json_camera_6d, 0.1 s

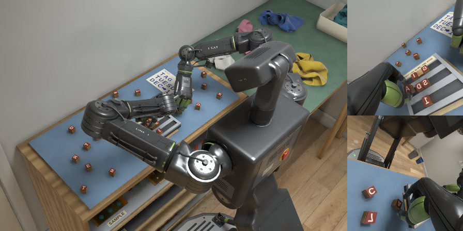R 29 -42 1617, -30 68 67, 15 73 -67, 17, tips 15 25 124, 15 69 126, 6 44 74, -10 40 66, -21 39 59. L -102 30 1505, -6 67 74, 71 55 -44, 7, tips 15 -30 124, 16 -60 126, 7 -45 62, -10 -42 56, -22 -42 51. Base. Camera 1203, 6 -68 -73
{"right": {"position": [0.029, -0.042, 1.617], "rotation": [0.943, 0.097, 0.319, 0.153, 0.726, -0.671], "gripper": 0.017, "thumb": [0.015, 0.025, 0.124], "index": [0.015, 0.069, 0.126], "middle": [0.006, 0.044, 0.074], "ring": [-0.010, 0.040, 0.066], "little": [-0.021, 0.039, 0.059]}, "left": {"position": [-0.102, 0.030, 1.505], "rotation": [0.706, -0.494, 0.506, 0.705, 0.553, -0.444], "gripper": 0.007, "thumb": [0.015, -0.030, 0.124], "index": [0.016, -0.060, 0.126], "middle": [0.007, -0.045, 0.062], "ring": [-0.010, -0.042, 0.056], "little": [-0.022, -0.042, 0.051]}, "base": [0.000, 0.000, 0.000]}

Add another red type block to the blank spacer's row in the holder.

{"right": {"position": [0.028, -0.039, 1.619], "rotation": [0.942, 0.093, 0.322, 0.157, 0.725, -0.670], "gripper": 0.015, "thumb": [0.015, 0.027, 0.124], "index": [0.015, 0.065, 0.126], "middle": [0.006, 0.044, 0.074], "ring": [-0.010, 0.040, 0.065], "little": [-0.021, 0.039, 0.059]}, "left": {"position": [-0.102, 0.032, 1.507], "rotation": [0.706, -0.494, 0.507, 0.706, 0.546, -0.451], "gripper": 0.000, "thumb": [0.016, -0.044, 0.120], "index": [0.018, -0.045, 0.120], "middle": [0.007, -0.045, 0.062], "ring": [-0.010, -0.043, 0.056], "little": [-0.022, -0.042, 0.051]}, "base": [0.000, 0.000, 0.000]}
